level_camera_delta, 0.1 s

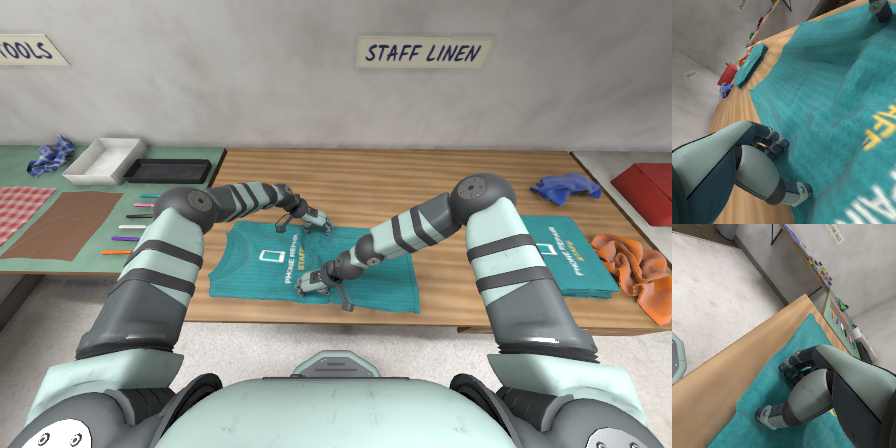R -65 674 218, 0 100 0, -100 0 2, 52, tips 12 6 105, 18 71 106, 4 70 105, -10 69 102. L -63 674 435, 1 100 2, -100 1 3, 52, tips 12 -6 104, 18 -70 105, 4 -71 105, -10 -69 102. Base. Head 0 55. Camera 1489, 0 82 57, 100 0 0

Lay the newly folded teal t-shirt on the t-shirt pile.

R500501500500500500472t502524497i500487499m500493499r500496500 L499504499499500500471t502475496i500512499m500507499r500505500 B500500500
